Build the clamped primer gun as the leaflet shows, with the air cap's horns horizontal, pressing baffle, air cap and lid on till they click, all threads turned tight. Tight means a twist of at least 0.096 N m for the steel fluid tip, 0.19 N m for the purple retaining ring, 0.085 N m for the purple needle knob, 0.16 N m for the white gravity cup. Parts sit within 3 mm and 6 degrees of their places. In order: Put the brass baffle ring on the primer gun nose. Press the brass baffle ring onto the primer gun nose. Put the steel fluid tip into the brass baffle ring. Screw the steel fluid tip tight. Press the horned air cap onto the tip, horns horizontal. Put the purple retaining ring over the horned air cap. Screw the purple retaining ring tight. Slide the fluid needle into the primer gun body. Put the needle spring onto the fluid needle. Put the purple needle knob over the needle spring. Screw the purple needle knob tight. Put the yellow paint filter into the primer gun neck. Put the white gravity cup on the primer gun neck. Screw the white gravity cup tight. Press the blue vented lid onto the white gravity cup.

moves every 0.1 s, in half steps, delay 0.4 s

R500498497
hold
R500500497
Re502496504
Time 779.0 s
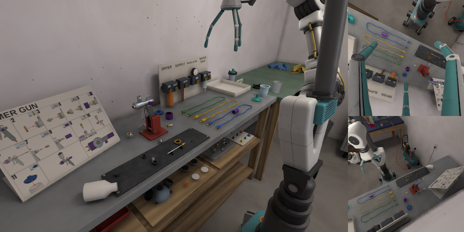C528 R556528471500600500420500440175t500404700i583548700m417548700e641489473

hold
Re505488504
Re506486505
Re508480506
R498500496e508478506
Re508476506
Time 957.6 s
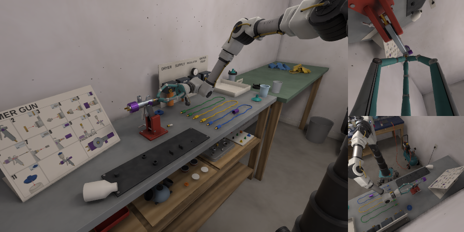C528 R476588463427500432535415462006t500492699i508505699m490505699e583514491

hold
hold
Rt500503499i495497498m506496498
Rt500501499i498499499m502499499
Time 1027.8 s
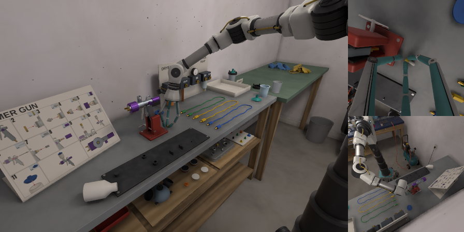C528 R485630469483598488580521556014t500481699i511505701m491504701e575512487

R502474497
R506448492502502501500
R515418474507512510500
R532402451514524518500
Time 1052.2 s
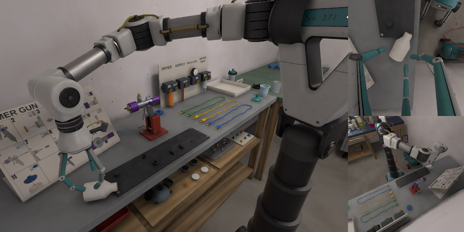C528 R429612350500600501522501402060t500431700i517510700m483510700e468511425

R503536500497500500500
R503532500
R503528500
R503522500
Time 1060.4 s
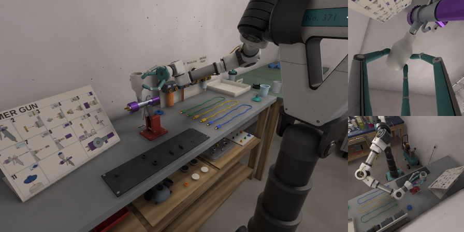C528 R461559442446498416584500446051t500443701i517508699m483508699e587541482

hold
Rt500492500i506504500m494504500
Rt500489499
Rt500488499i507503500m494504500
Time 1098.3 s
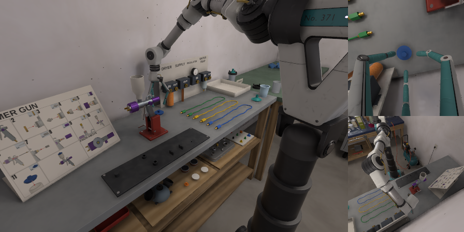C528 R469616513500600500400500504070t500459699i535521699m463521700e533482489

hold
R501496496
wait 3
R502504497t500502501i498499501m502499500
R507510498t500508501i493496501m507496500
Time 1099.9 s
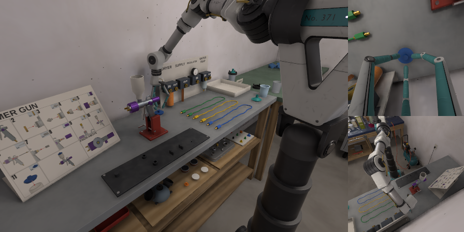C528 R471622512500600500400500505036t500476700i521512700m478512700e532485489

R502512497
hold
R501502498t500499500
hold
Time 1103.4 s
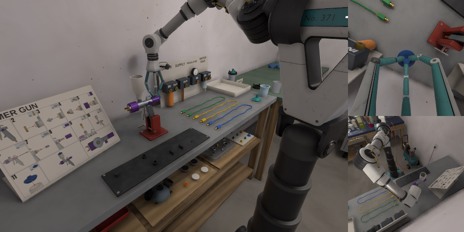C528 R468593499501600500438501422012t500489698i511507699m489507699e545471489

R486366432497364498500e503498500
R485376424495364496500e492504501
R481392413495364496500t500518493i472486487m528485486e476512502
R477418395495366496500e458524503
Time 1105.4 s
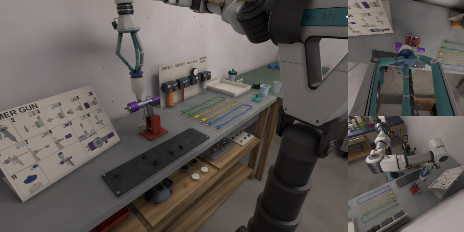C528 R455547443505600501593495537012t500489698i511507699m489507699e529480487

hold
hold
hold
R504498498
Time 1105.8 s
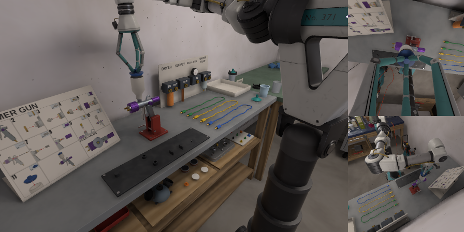C528 R455547443505600501593495537012t500489698i511507699m489507699e529480487

hold
Rt500517494i472485486m529485486
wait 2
R503498500
R504500501502500501500
R503502502
R504506501
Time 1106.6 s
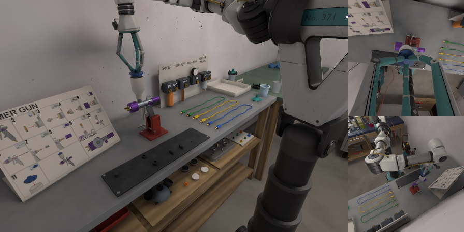C528 R455547443505600501593495537012t500489698i511507699m489507699e529480487

R503508500
R503510500
R501510498
R502508497
R502506497
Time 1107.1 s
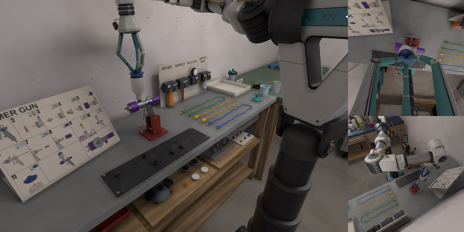C528 R455548444504600501593495537012t500489698i511507699m489507699e530479487

R504504498
hold
Rt500514496i476488489m526488488
hold
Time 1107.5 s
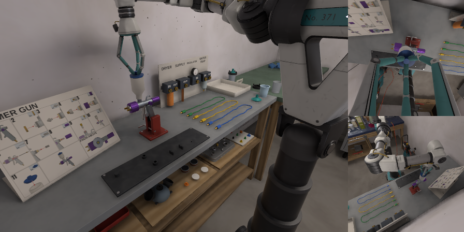C528 R455549444504600501593495537012t500489698i511507699m489507699e529479487

hold
R504502498t500511497i480490492m522491491
R504504498
R503508500t500512496i478490491m523490490
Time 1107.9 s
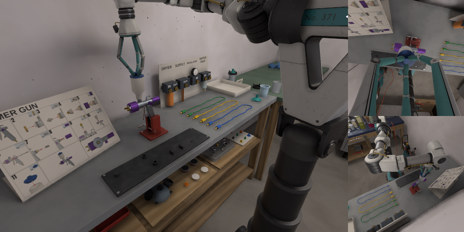C528 R455550444504600501593495537012t500489699i511507699m489507699e530479487

R501512498t500515495i475488489m525488488
R501518498t500517494i473486488m528487487
R501522498t500518493i472485486m529486486
R503524500
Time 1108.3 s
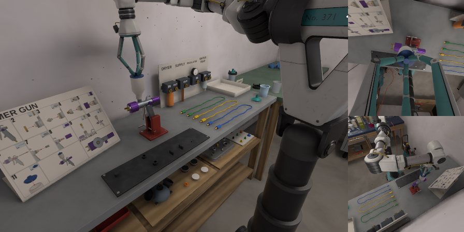C528 R455550444504600501593496537012t500489699i511507699m489507699e530479487

R503528500t500520492i474483488m526484488
hold
hold
hold
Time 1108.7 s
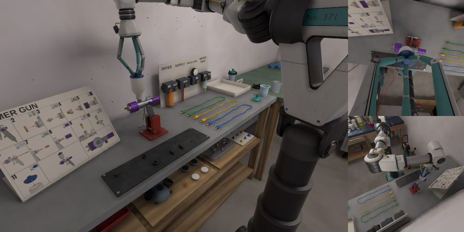C528 R455551444503600501593496537011t500489698i511508698m490507698e530479487

R503522500t500515495i481488492m519488492
R503516500t500505499i493496498m507496498e497508500
R501510498t500499500i500500501m500500501e499508502
R501502498t500499500i501501500m499501500e494512501
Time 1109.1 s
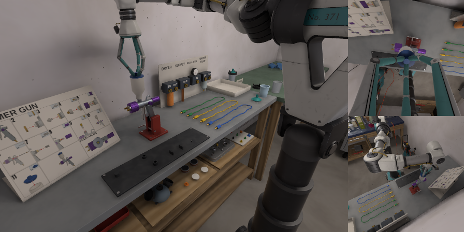C528 R455551444503600501593497536011t500489698i511508698m490507698e530479487

R501496498t500498500i501501500m499501500e497506500
R501488498t500498500i502502500m498502500
Rt500493500i505503500m495503500
Rt500492501i506502501m494504501
R502492497m495503501
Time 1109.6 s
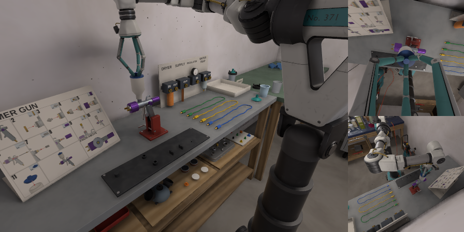C528 R455551444504600501593496537015t500487698i512508698m488507698e529480487

Rm497501501
Rt500499501
hold
R504484498i501500500
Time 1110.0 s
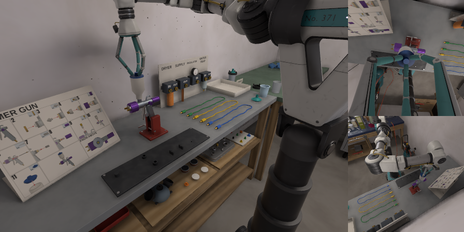C528 R455550444504600501593495537028t500480698i517511699m482511699e529480487

R505462496
R517440488
R539430475
R559432462
R569438455
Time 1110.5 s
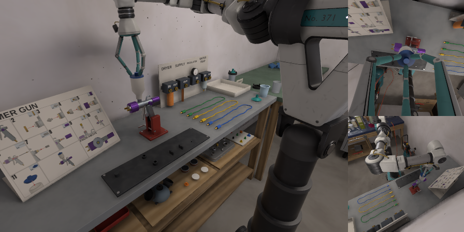C528 R455549444504600501593495537031t500478700i519511699m481511700e529480487

R567448455
R556460462
R542472471e520480500
R525482484
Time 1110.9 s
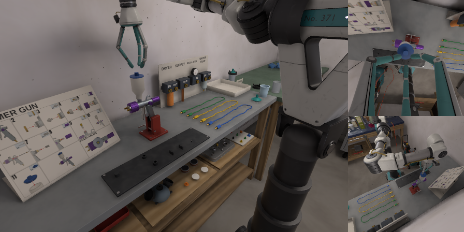C528 R460539440504600501593496537031t500478700i519511699m481511700e532477488

hold
hold
hold
hold
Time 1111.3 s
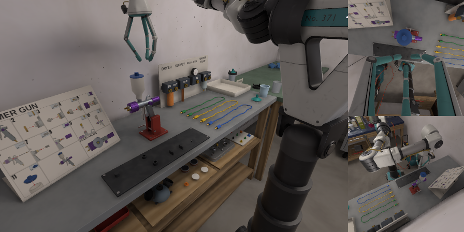C528 R469533435504600502593496537031t500478700i519511699m481511700e535474488

hold
hold
hold
hold
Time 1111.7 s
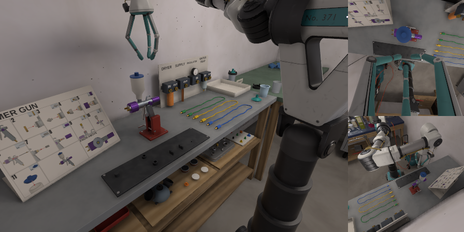C528 R469532434504600501593495537031t500478700i519511699m481511700e535474488

hold
hold
hold
hold
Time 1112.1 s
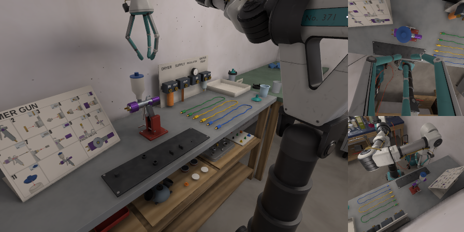C528 R470532434504600501593495537031t500478700i519511699m481511700e535474488

hold
hold
hold
hold
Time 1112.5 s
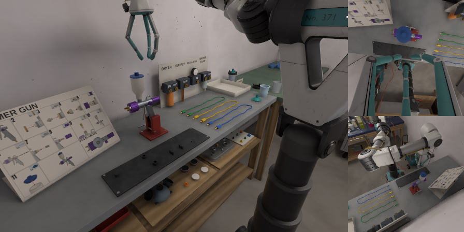C528 R470532434504600501593495537031t500478700i519511699m481511700e535474488

done
